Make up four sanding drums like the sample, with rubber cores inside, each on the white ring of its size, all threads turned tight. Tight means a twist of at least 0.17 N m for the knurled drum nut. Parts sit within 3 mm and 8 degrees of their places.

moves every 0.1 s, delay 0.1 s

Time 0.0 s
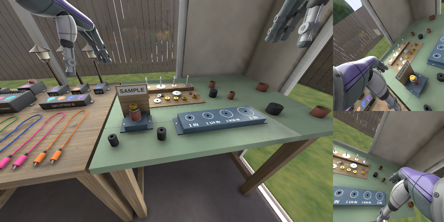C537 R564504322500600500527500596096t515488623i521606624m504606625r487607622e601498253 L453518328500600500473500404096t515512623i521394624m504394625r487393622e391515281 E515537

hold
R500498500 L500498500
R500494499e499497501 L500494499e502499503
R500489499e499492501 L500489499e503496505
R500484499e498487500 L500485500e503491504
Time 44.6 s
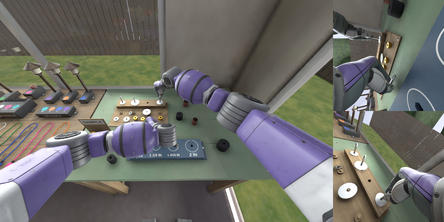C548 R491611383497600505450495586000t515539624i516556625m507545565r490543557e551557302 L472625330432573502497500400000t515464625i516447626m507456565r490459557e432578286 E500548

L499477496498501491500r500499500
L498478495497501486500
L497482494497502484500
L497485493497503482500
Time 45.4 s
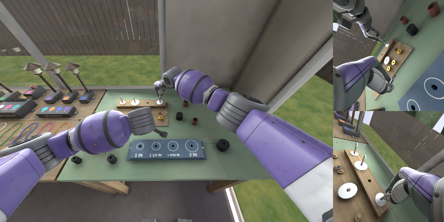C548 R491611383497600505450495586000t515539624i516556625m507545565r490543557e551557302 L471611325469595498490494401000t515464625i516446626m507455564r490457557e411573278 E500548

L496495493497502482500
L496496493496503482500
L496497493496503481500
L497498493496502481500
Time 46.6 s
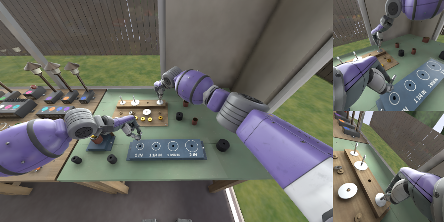C548 R491612383497600505450494586000t515539624i516556625m507545565r490543557e551557302 L470609315548586481472494404000t515464625i516446626m507455564r490457557e384560249 E500548

L497503493496502481500
L497504493497502482500
L498504494497502483500
L499503495497502485500
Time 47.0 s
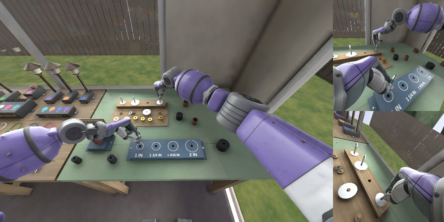C548 R491612383497600505450495586000t515539624i516556625m507545565r490543557e551557302 L470610312566571476469497405000t515464625i516446626m507455564r490457557e383559245 E500548

L499502495498502487500e503510494
L499502496498502491500
L500501498499501495500
hold
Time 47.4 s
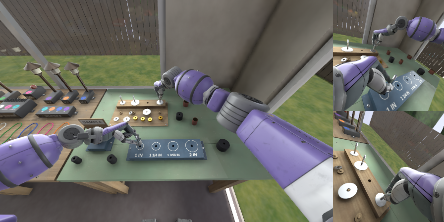C548 R491611383497600505450495586000t515539624i516556625m507545565r490543557e551557302 L469610310578556471466500406000t515464625i516446626m507455564r490457557e384563242 E500548

L500500500500500499500
hold
hold
hold
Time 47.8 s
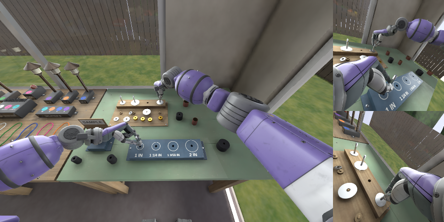C548 R491611383497600505450495586000t515539624i516556625m507545565r490543557e551557302 L469610310579555471466500406000t515464625i516446626m507455564r490457557e384563242 E500548

L500501500499500500500t502492497i501508497m500500501
L500503500498501501500
L500504501497502503500
L500503501497502503500
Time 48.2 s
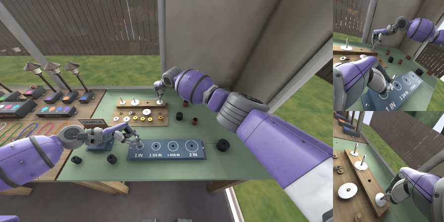C548 R491611383497600505450495586000t515539624i516556625m507545565r490543557e551557302 L469611310578555470465499406000t515464624i516446626m507455564r490457557e384564242 E500548

L499503501498501502500
hold
L500501500
L500501500
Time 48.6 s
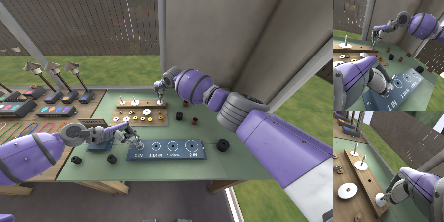C548 R491611383497600505450495586000t515539624i516556625m507545565r490543557e551557302 L469612310576556467464495407000t515464624i516446626m507455565r490457557e384564244 E500548

L500502500
L500502500
L500502500
L500502500
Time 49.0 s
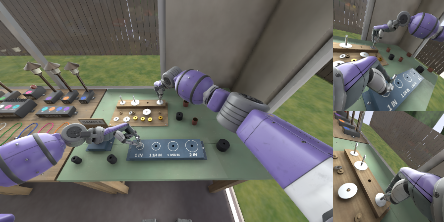C548 R491611383497600505450495586000t515539624i516556625m507545565r490543557e551557302 L469613310576556467464495407000t515464624i516446626m507455565r490457557e385564244 E500548

L500500500
hold
hold
hold
hold
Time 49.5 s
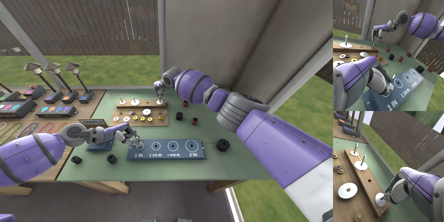C548 R491611383497600505450495586000t515539624i516556625m507545565r490543557e551557302 L469613310576556467464495407000t516464624i516446626m507455565r490457557e384564244 E500548

hold
L500500500
L500498500
L500497500500500499500
L500498500500500496500
L500499500500499494500
hold
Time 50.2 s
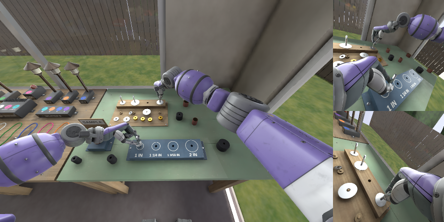C548 R491611383497600505450495586000t515539624i516556625m507545565r490543557e551557302 L469612310577554467464496407000t515464624i516446626m507455565r490457557e385564244 E500548

L500500500
L500501500500500499500
hold
L500501500
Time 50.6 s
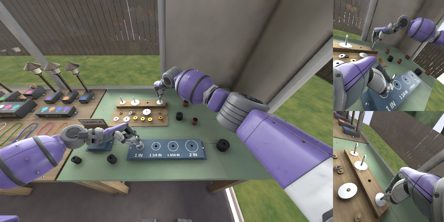C548 R491611383497600505450495586000t515539624i516556625m507545565r490543557e551557302 L469612310580551468464497407000t515464624i516446626m507455565r490457557e385566242 E500548

L500501500
L500502500
hold
L500502500
